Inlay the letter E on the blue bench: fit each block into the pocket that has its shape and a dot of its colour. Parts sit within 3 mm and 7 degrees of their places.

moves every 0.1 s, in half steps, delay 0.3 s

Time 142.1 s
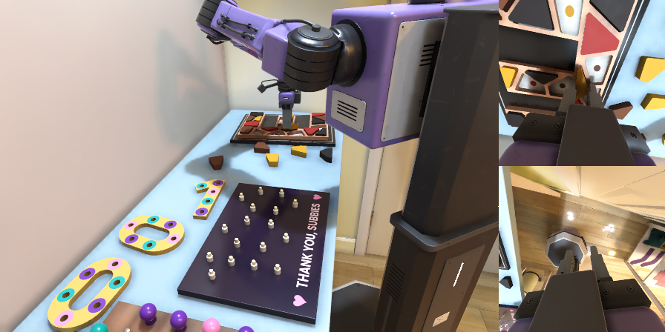C529 R639585523500600500599500517033e634461475 L528607513500600500480500402024e481511456

hold
L500504500
hold
hold
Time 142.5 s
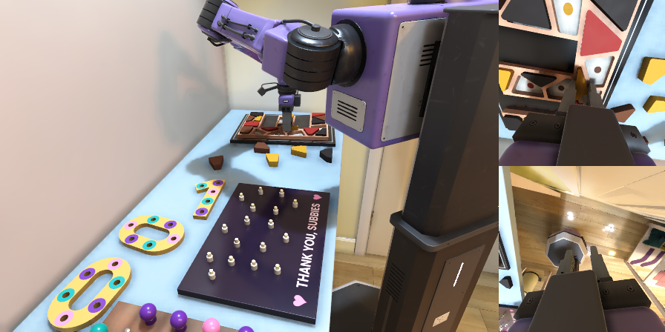C529 R639585523500600500599500517033e634461475 L528610512500600500480500402024e481513457

L500500500500500500510
L500500500500500500505
hold
hold
L500496500
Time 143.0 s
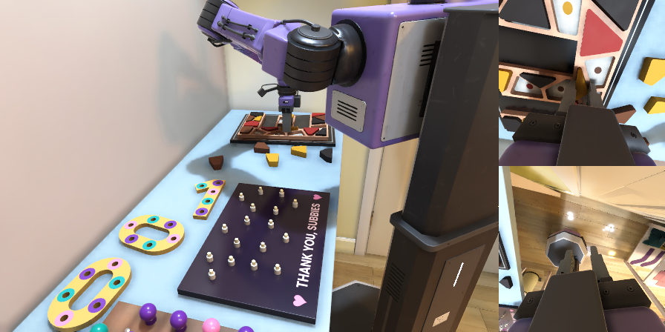C529 R639585523500600500599500517033e634461475 L528610512500600500480500402032e481513457

L500482500
L502466496500502500500
L506458475500510500500
L513458447500518500500e477472470
L524470406500532500500e468472459
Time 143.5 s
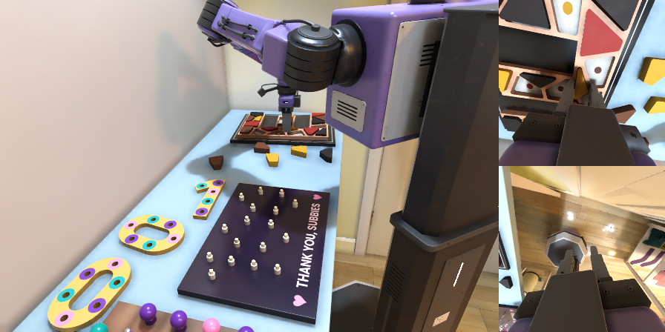C529 R639585523500600500599500517033e634461475 L528610512500600500480500402029e481513457

L531480375500542500533e464476453
L534496358500550500500e466482455
L534508358498552500500e468490461
L529520379498546500500e480500476
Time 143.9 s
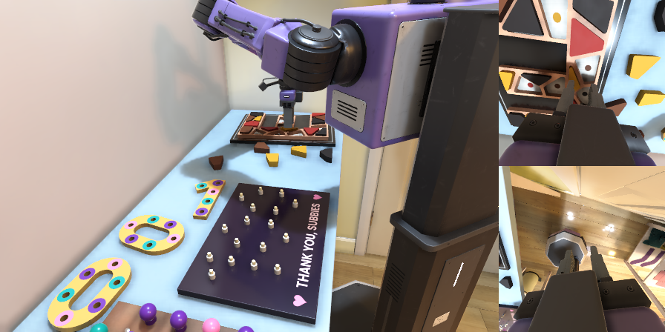C529 R639585523500600500599500517033e634461475 L529604507500600500473500404029e479508453

L524528406498536500500e485510487
L515534440
L509536467
L503532486
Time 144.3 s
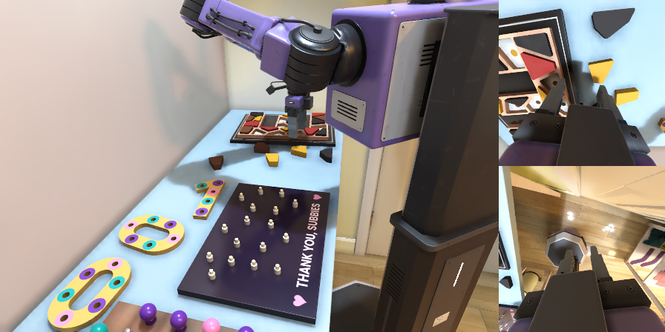C529 R639585523500600500599500517033e634461475 L534604486500600500449500414062e474506447

L502526496500502500500
hold
L500508500
hold
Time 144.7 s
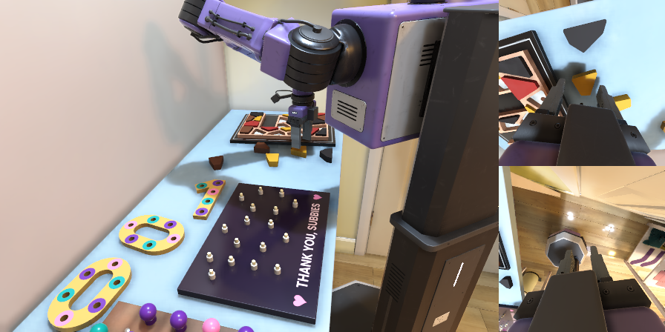C529 R639585523500600500599500517033e634461475 L536609479500600500441500419062e473508447

hold
hold
L500512500
L500520498500502500500
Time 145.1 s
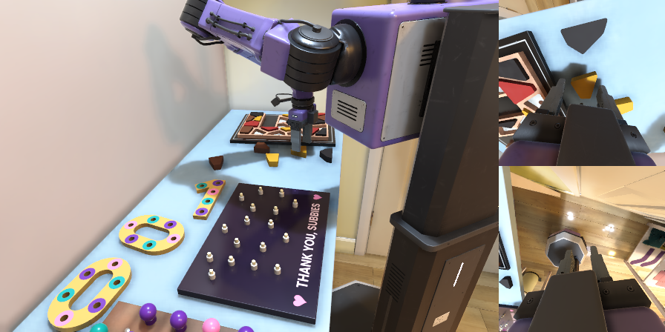C529 R639585523500600500599500517033e634461475 L536611478500600500441500419062e473509448

L500522498
L500514500500502500460
L500508500500500500460
L500502500500500500460
L500502500500500500490
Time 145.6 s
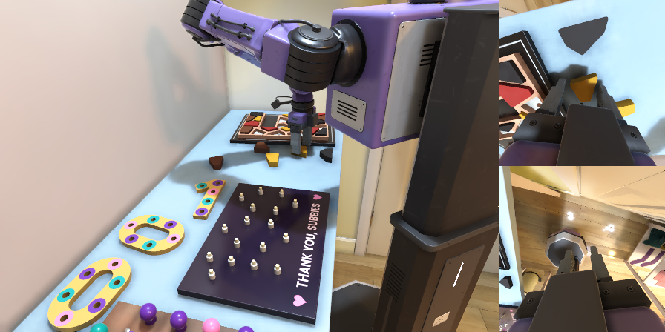C529 R639585523500600500599500517033e634461475 L536614478500600500440500420062e474511448

L500498500500500500490
L500478500500500500490
L498458500500498500500e494478482
L494448505500482500500e494470478
L489450509500462500500e496470478
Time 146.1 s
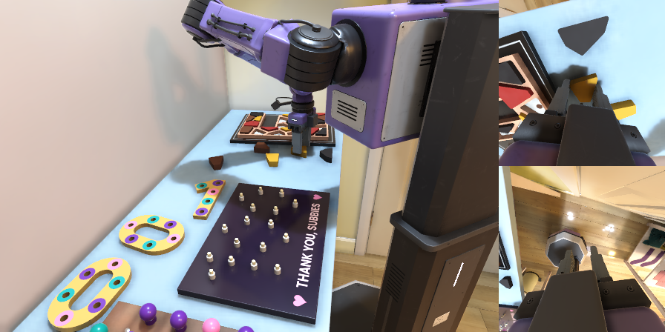C529 R639585523500600500599500517033e634461475 L536614478500600500440500420045e474511449

L478460520500434500500e496470478
L469466531500414500500e498468480
L459472538500400500500e498470480
L454474542500392500500e503470484
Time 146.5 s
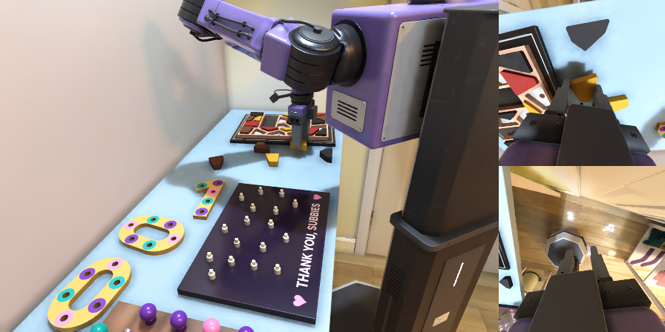C529 R639585523500600500599500517033e634461475 L535606479500600500453500412045e473506445

L450480545500390500500e503474486
L448482547500390500500e505476490
L448486547500390500500e507478493
L448488549500390500500e510478497
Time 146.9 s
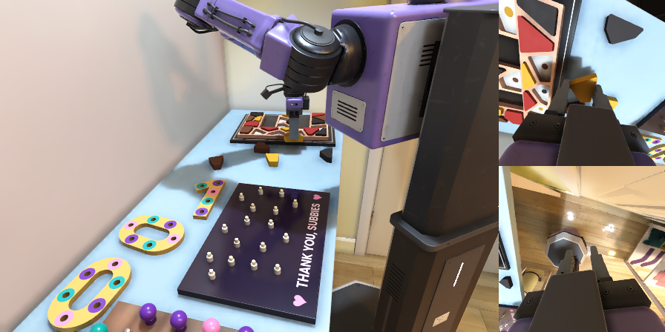C529 R639585523500600500599500517033e634461475 L529603485500600500498500400045e472503443

L448492549500388500500e512480501
L448492549500388500500e514480503
L448492547500388500500e517482507
L448492549500390500500e517482509
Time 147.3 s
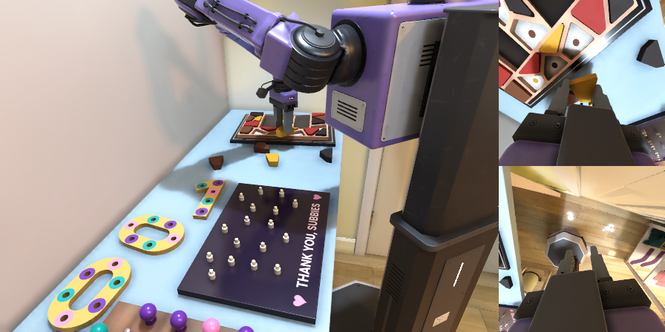C529 R639585523500600500599500517033e634461475 L521601492500600500553500415045e473499441

L448494547500390500500e519484512
L448498549500390500500e522486516
L448500549502390500500e524488518
L448504547502388502500e524492522
